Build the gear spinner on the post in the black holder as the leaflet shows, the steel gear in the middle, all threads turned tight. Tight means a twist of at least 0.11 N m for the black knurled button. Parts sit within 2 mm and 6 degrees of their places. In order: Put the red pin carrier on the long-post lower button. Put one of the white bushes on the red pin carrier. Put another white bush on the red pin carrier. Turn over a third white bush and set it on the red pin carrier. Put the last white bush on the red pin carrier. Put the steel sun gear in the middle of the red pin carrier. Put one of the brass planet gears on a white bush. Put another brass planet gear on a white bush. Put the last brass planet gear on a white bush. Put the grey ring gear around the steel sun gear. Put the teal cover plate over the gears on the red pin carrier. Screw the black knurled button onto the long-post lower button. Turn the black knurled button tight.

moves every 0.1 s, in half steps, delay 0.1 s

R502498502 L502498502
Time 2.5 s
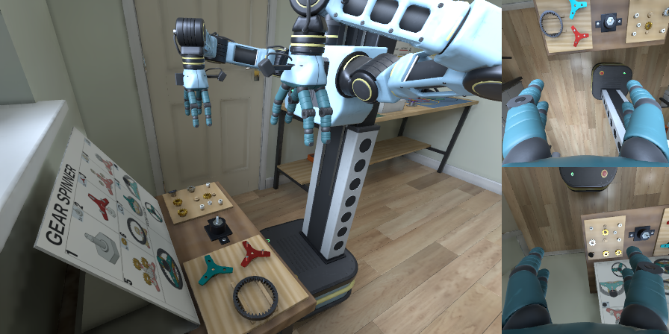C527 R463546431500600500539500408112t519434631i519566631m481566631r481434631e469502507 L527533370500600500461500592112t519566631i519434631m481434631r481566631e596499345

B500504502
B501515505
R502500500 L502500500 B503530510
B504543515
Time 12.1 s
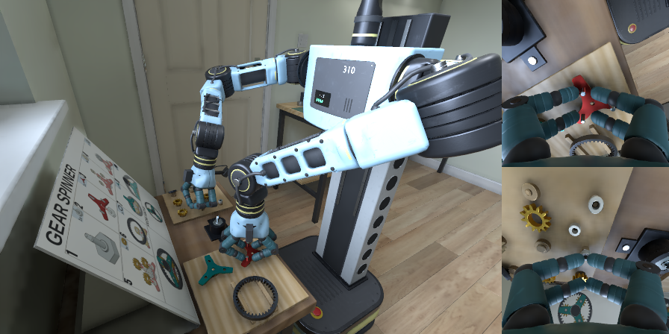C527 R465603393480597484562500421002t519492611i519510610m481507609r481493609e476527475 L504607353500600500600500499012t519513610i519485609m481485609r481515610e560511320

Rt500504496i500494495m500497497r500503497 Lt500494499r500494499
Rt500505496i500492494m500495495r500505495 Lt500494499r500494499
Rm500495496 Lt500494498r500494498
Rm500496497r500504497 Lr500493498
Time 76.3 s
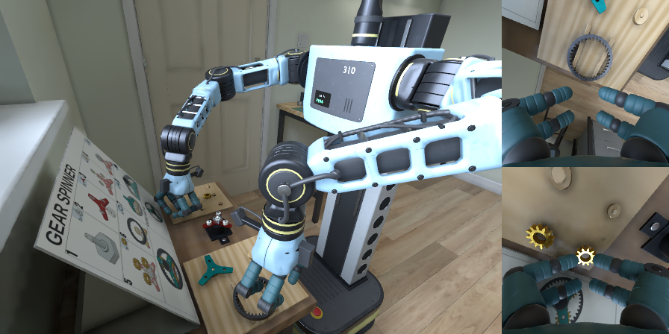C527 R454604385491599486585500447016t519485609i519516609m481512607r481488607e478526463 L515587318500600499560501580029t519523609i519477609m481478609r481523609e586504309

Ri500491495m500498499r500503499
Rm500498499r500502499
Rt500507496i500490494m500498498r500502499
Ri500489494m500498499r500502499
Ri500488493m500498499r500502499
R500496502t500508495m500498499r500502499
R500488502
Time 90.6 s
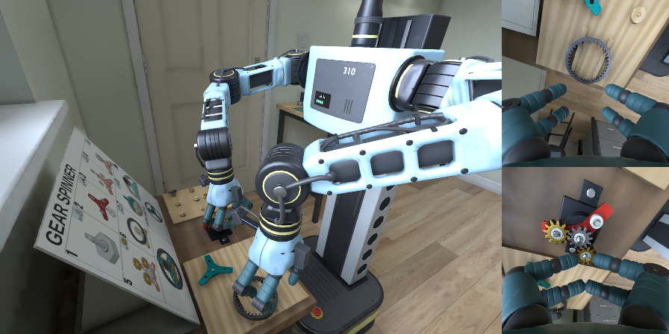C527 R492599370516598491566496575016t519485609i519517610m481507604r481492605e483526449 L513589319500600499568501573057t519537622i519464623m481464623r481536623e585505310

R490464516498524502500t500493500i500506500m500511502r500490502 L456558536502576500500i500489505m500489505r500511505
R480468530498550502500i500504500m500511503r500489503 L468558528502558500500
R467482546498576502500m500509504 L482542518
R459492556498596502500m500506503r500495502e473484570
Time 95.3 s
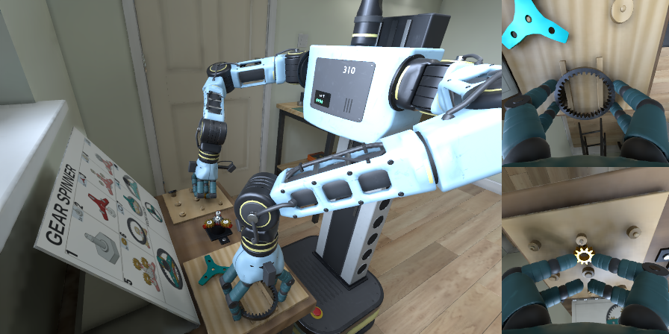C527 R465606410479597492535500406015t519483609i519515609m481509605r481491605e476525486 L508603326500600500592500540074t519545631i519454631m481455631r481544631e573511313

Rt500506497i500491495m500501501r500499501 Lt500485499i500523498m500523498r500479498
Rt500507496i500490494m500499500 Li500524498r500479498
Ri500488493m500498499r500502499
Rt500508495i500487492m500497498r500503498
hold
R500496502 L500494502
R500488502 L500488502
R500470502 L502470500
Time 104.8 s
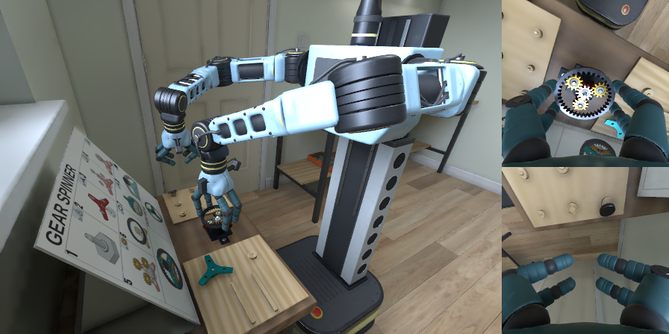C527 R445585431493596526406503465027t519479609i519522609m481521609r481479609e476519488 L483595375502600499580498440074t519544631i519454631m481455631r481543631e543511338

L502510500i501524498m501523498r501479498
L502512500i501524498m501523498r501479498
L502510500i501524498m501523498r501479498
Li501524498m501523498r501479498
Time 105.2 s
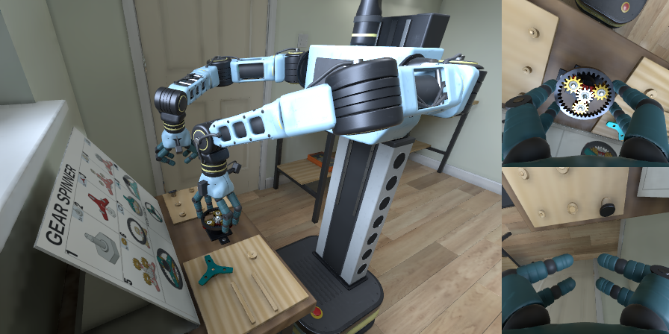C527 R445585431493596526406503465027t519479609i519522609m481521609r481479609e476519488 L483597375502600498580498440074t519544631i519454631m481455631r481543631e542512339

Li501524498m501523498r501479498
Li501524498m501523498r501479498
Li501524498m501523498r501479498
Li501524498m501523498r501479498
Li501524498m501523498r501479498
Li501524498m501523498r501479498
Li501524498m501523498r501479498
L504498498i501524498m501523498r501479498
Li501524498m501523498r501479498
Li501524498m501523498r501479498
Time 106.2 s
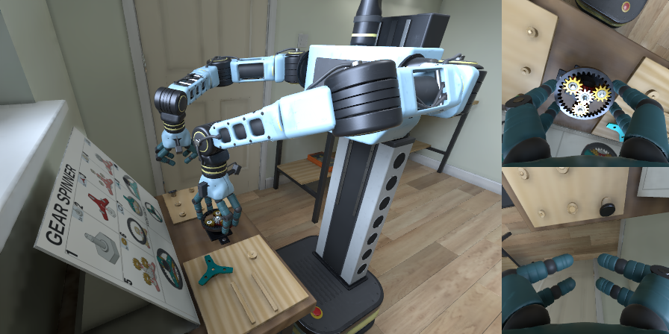C527 R445585431493596526406503465027t519479609i519522609m481521609r481479609e476519488 L483598375502600498580498440074t519544631i519454631m481455631r481543631e542513339

Li501524498m501523498r501479498
Li501524498m501523498r501479498
Li502524498m502523498r501479498
Li502524498m502523498r502479498
Li502524498m502523498r502479498
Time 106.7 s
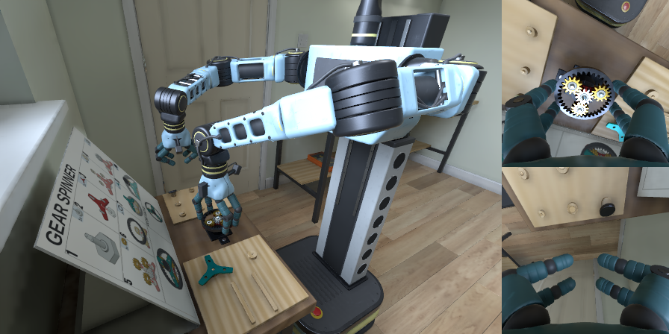C527 R445585431493596526406503465027t519479609i519522609m481521609r481479609e476519488 L483598375502600498580498440074t519544631i519454631m481455631r481543631e543513338

Li502524498m502523498r502479498
R500500500500496500500 Lt500490500i501516500m501515500r501486500
R498502496500482502500 Lt500498500i500504500m500504500r500497500
R494504492500464504500 L502494500t500502500i500498500m500498500r500502500
R488506486498438508500 L502480500t500503500i500496500m500497500r500503500
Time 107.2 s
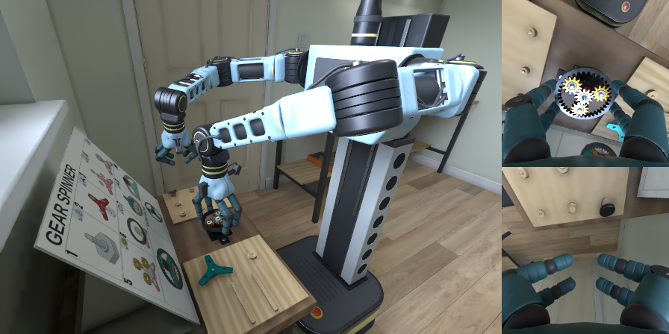C527 R445585431493596525407503463027t519479609i519522609m481521609r481479609e476519488 L483598375502600498580498440075t519544631i519454631m481455631r481544631e543513338

R484508482496416510500 L504464496t500506500i500494500m500494500r500506500
R482510478496398512500 L504452484500504500500t500507500i500494500m500494500r500507500
R482512474496390514500e504492530 L504454464500512500500t500504500i500498500m500497500r500505500
R484512470496386514500 L505472426502524500500
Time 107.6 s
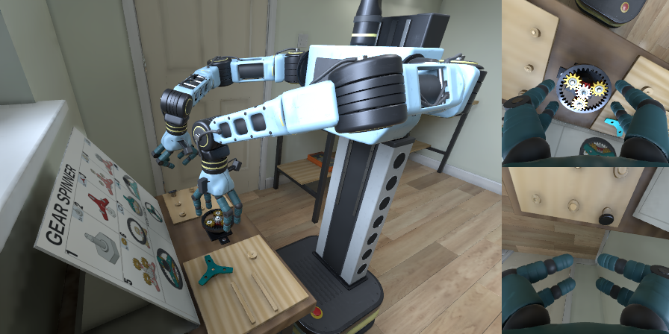C527 R442587428478596517433498426027t519479609i519522609m481521609r481479609e476519491 L483593374501600498579498439088t519552631i519448631m481449631r481550631e544510336

R486512468494384514500 L507492392502536500500e539496452
R490512468494384514500 L509506370502542502500e543504448
R492510468494384514500 L508514360502546502500e545512450
R494510468492384512500 L508518360502546502500e544516456
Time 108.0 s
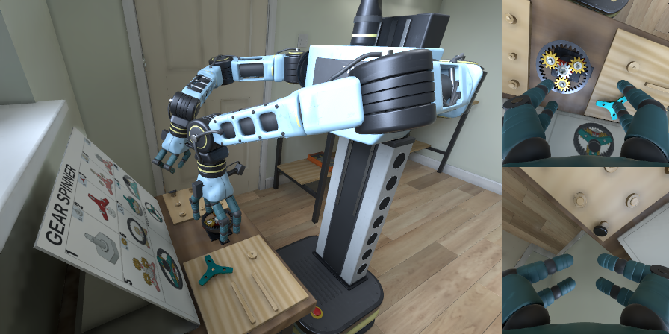C527 R439589423467594500480493402027t519479609i519522609m481521609r481479609e477518495 L484591361501600499569499428088t519552631i519448631m481449631r481551631e549509331

R498512468490384510500 L509524372502542502500
R500512470486384506500 L507532406500532502500
R502512472484384502500 L507536442
R504512474484386500500 L504528472498510500500
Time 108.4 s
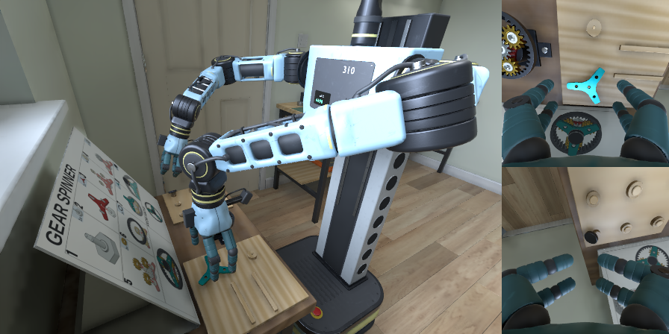C527 R438591418470592476541489409027t519479609i519522609m481521609r481479609e479519501 L485594341500600501551501414088t519552631i519448631m481449631r481551631e555512324

R504512476484386498500
R506512476484386498500
R508514478482386498500
R510518480482386498500
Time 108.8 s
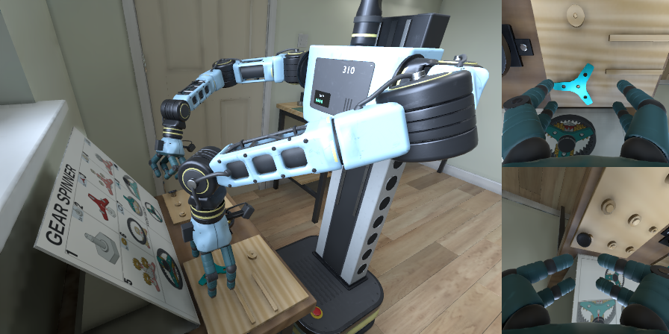C527 R439593414492590458585483450027t519479609i519522609m481521609r481479609e479522502 L485598338500600500548500412088t519552631i519448631m481449631r481551631e555514324

R512524484484394498500e489538428
R512528488486416498500
R510528492490440500500
R508522496494466500500
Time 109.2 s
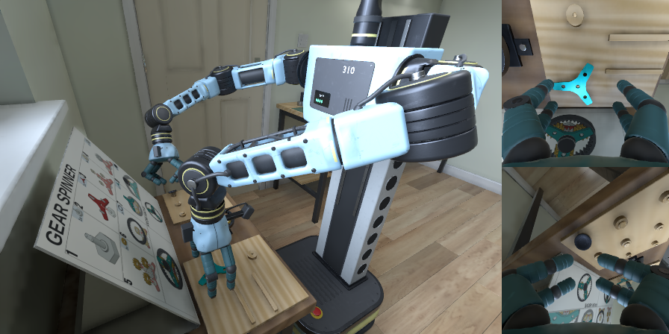C527 R441597411520586454598480504027t519479609i519522609m481521609r481479609e478528493 L485598338500600500548500412088t519552631i519448631m481449631r481551631e555514324

hold
hold
hold
R502498500
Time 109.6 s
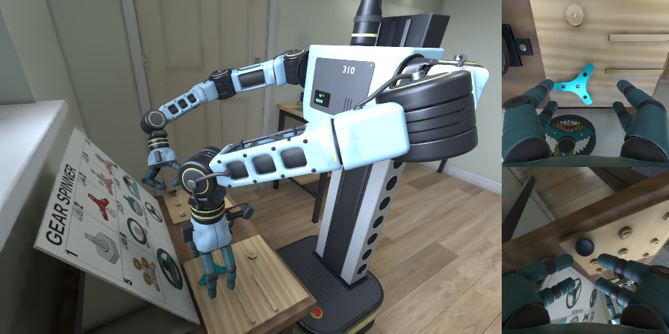C527 R442600410527585455596480519027t519479609i519522609m481521609r481479609e478530489 L485598338500600500548500412088t519552631i519448631m481449631r481551631e555514324

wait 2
L502498502500512500500
L502498506500528500500
L502498510500554500500
L502498514500574500500
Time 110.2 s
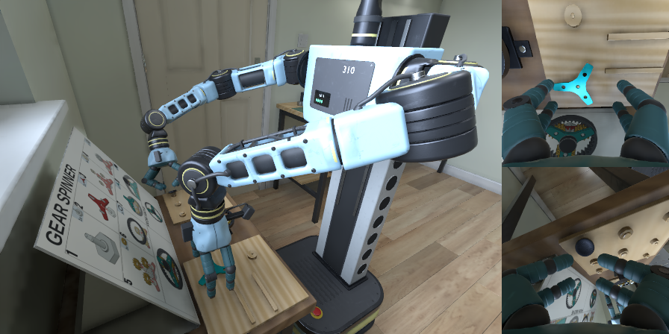C527 R442600410527585455596480519027t519479609i519522609m481521609r481479609e478530489 L485598338500600500543500410088t519552631i519448631m481449631r481551631e555514324

L504500518500592500500e496502504
L506500520500600500500e496498504
L508500520500602500500
L508498518500598500500
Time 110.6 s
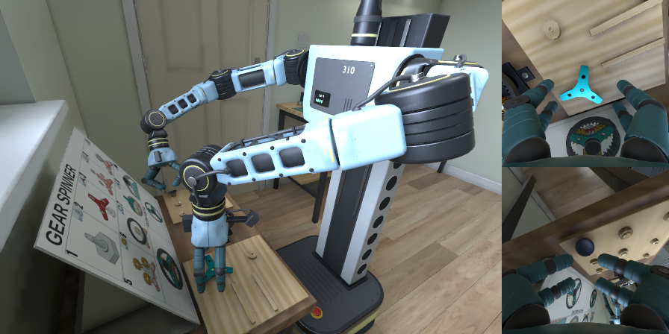C527 R442600410527585455596480519027t519479609i519522609m481521609r481479609e478530489 L485598340500600500502500400088t519552631i519448631m481449631r481551631e555515324

L508498514500582500500
L508498510500562500500
L506498506500538500500
hold
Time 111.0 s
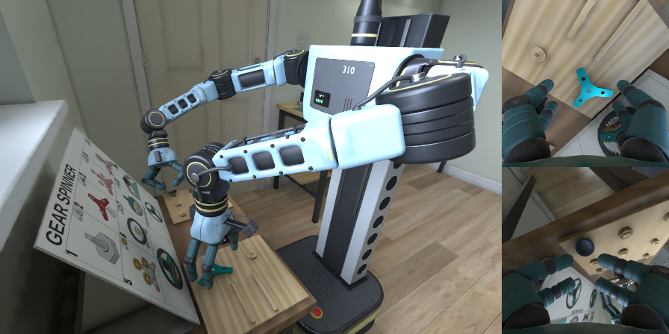C527 R442600410527585455596480519027t519479609i519522609m481521609r481479609e478530489 L486598343500600500456500410088t519552631i519448631m481449631r481551631e555515324

hold
hold
hold
hold
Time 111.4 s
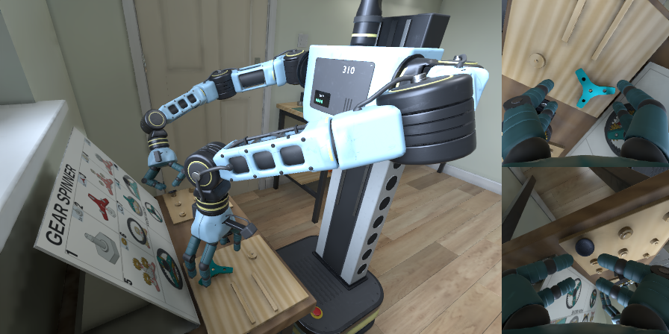C527 R442600410527585455596480519027t519479609i519522609m481521609r481479609e478530489 L486598343500600500449500414088t519552631i519448631m481449631r481551631e555515324

hold
R502504502496498496500 L502504500t500490497i500510496m500510496r500490496
R502510502492498494500 L502506500t500487492i500512493m500511493r500489493
R504516502492498492500 L502510502t500485487i500514488m500513488r500487488
R504518502 L502510502t500485484i500516484m500516484r500484484
R506514502 L502510502t500488487i500514486m500514486r500486486
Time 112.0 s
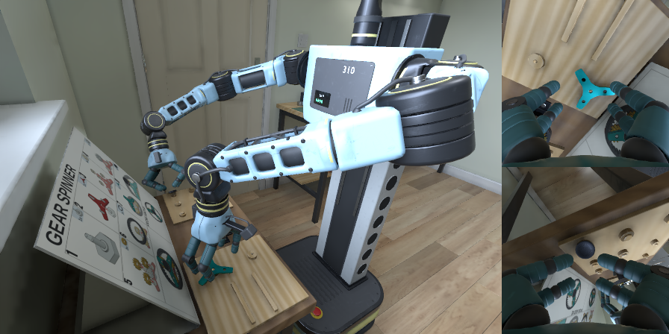C527 R442601410529583453595478520027t519479609i519522609m481521609r481479609e478532488 L486598343500600500449500414063t519538623i519460625m481460625r481540625e555516324

L502510500t500491491i500510489m500510489r500490489
L502510500t500497497i500508494m500508494r500492494
L502510500t500498499i500503498m500503498r500497498
L502508500t500497499i500502498m500502498r500498498
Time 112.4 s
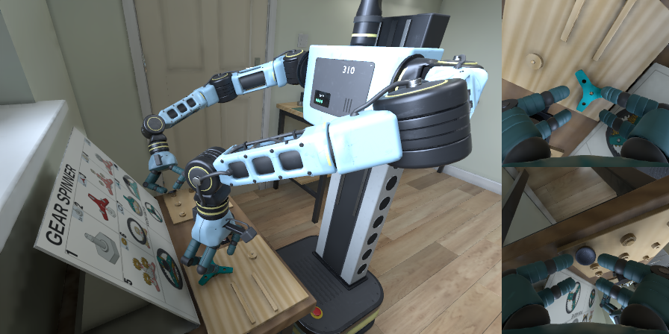C527 R442603411530582452595477520027t519479609i519522609m481521609r481479609e478533488 L486600343500600500449500414035t519526610i519474611m481474611r481526611e555517324

L502508500t500498499i500501499m500501499r500499499
L502508500t500495497i500507496m500507496r500494496
L502510500t500499500i500501500m500501500r500499500
L502510500
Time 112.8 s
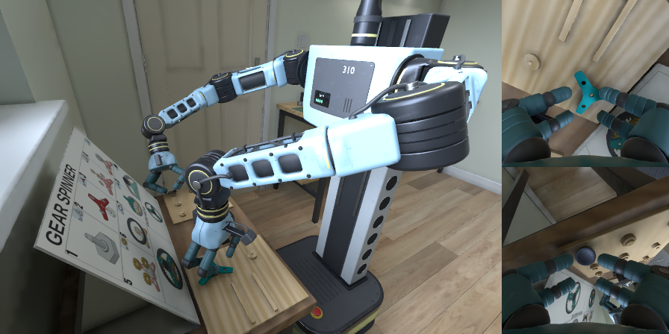C527 R442603411530582452595477520027t519479609i519522609m481521609r481479609e478533488 L486602343500600500449500414029t519523609i519478609m481478609r481523609e555517325

L504510500m500498501
L504512500502500502500
L502512500
L502516502
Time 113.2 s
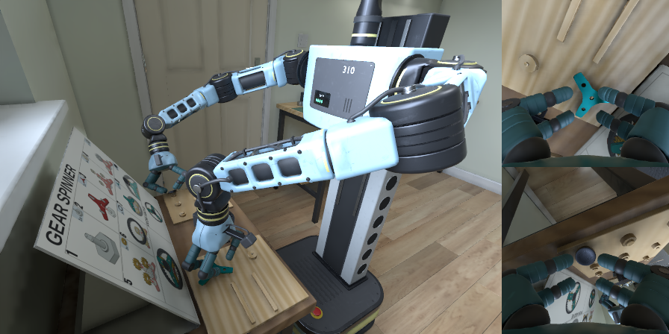C527 R442603411530582452595477520027t519479609i519522609m481521609r481479609e478533488 L486604343500600500449500414029t519522609i519478609m481478609r481522609e555518325

L502518502e490508508
L502516502
L502510500
hold
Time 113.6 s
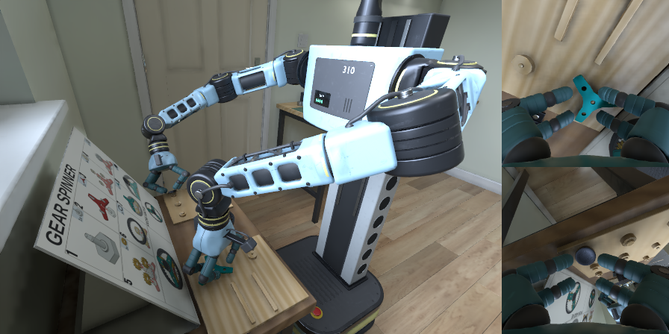C527 R442603411530582452595477520027t519479609i519522609m481521609r481479609e478533488 L486607343500600501449501414029t519522609i519478609m481478609r481522609e554519325

hold
hold
Rt500506500i500494500m500494500r500506500 Lt500495500i500505500m500505500r500495500
Rt500503500i500497500m500498500r500502500
Rt500502499i500496498m500496498r500504498 Lt500495500i500505500m500505500r500495500
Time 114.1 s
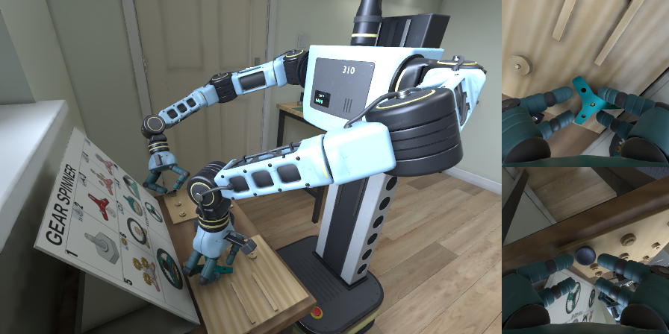C527 R442603411530582452595477520025t519480609i519521609m481520609r481480609e478533488 L486607343500600501449500414027t519521609i519478609m481478609r481522609e554519325

Rt500505500i500495500m500495500r500505500 Lt500495500i500505500m500505500r500495500
Rt500505500 Lt500495500i500505500m500505500r500495500
Rt500504501i500496501m500496501r500504501 Lt500495500i500505500m500505500r500495500
Rt500500501i500499500m500500501r500500501 Lt500495500i500499500m500499500r500495500
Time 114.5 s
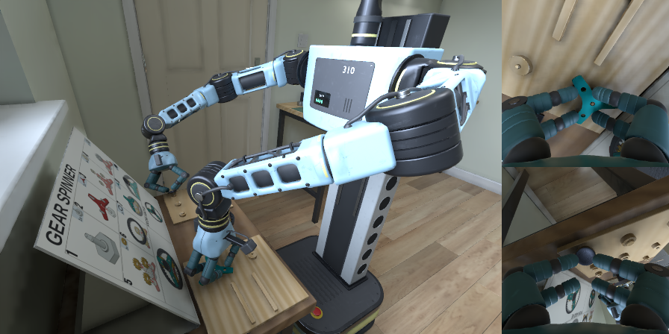C527 R442603411530582452595477520014t519485609i519516609m481515609r481485609e478533488 L486607343500600501449500414014t519515609i519484609m481484609r481516609e554519325

Rt500502498i500497497m500498498r500502498 Lt500494500i500499500r500494500
Rt500504496i500494495m500496496r500504496 Lt500494499r500494499
Rt500505496i500493495m500494495r500506495 Lt500494499r500494499
Rm500496497 Lt500493498i500501499r500494498
